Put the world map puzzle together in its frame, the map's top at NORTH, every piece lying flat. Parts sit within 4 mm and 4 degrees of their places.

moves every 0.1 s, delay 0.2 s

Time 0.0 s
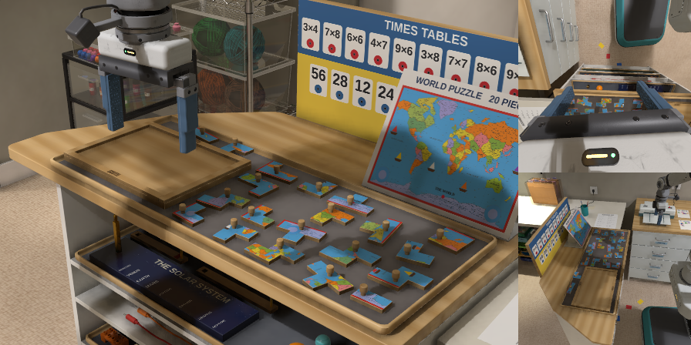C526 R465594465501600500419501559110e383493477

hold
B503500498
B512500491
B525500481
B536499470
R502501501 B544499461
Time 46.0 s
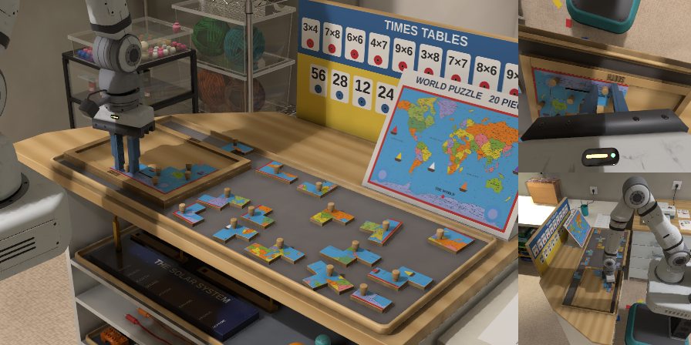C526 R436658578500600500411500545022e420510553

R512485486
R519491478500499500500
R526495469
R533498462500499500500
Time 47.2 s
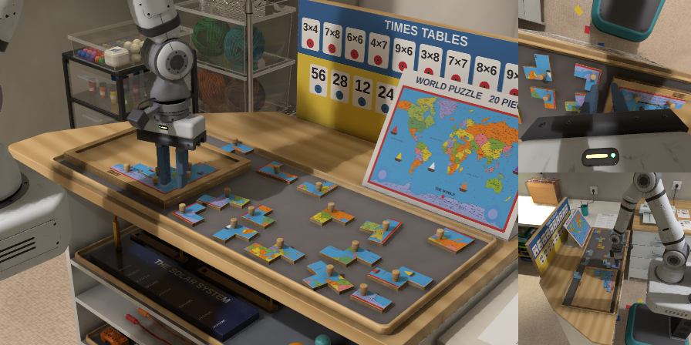C526 R463652544500600501409500542022e436507529

hold
hold
hold
R500504500
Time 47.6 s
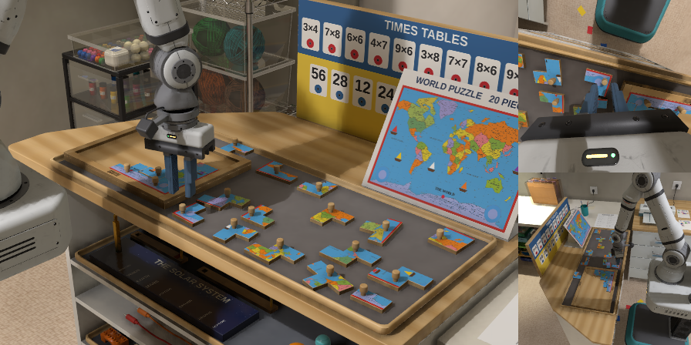C526 R465654542500600501409500542022e437507529

R500509500
R500515500
R500518499
R500517499
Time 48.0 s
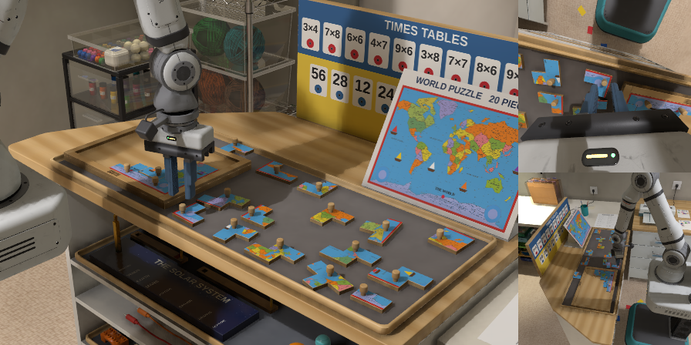C526 R465656542500600501409500542022e440509530

R500512500
R500506500
hold
hold
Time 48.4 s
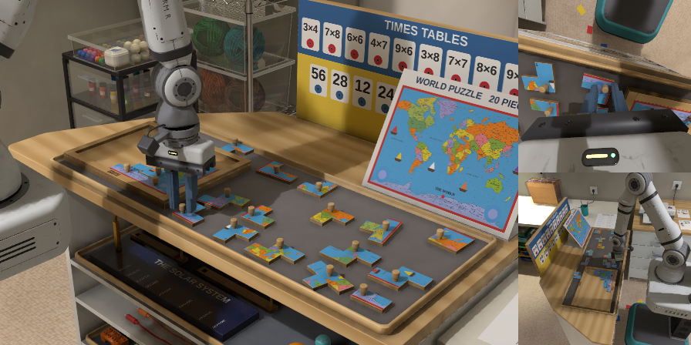C526 R465662542500600500409500542022e445513532

R500500500500500500484
hold
hold
hold
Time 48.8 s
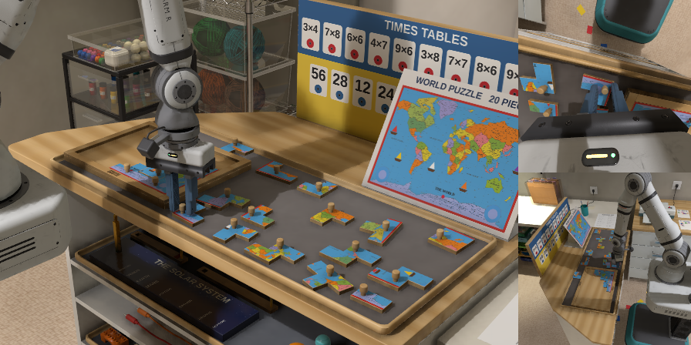C526 R465662542500600500409500542019e445513532

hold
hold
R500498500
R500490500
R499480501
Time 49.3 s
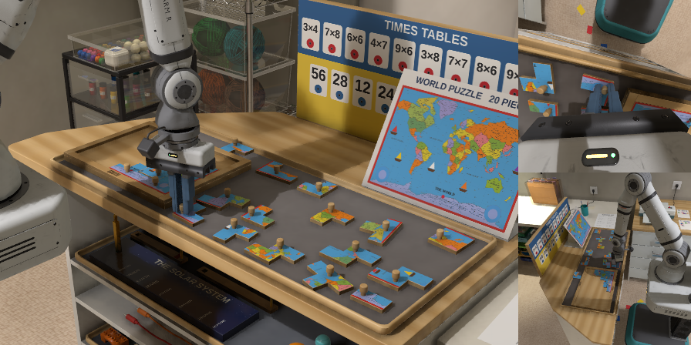C526 R465662542500600500409500542010e445513532

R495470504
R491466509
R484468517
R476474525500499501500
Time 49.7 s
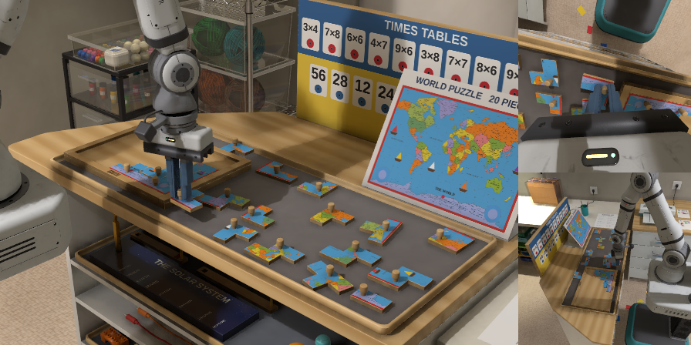C526 R464652544501600501409500542012e435506529

R468481534
R463486540500499500500
R461492543
R460497543
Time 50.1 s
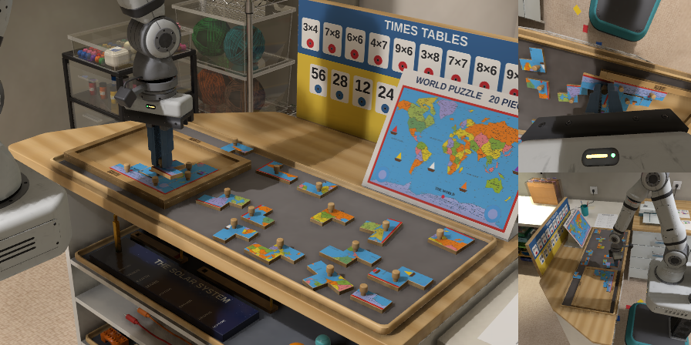C526 R452643556501600500409501541011e421500531

R461500543501499501500
R460501543
R460501543
R460501543500499501500
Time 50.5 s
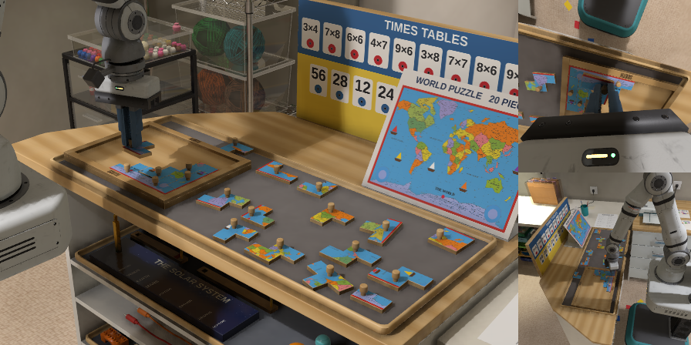C526 R436642573501600500408501540011e412501539

R460502544
R461504543
R464509538
R469512533
